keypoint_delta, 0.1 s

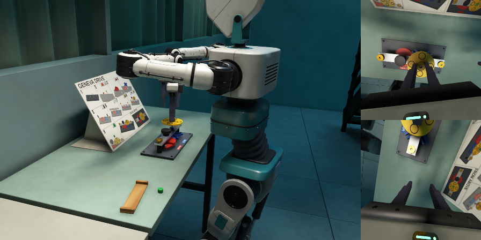R -37 415 1520, -1 100 0, -99 -1 12, 60. L -24 422 1318, 0 100 0, 3 0 100, 29. Base. Camera 541, 1 31 95, 100 -3 0

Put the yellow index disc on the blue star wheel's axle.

R500500500500499500500500500 L500513500499499471501499529
